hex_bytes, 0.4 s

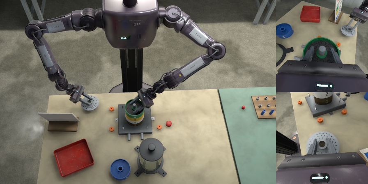R -314 1591 953, 74 64 -20, -26 0 -96, 31. L -27 1483 847, -71 65 -27, -35 0 94, 51. Base. Camera 1643, 0 84 54, 100 0 0

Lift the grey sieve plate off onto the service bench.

6D98008BA800800800FFF800800800800800800886800800800
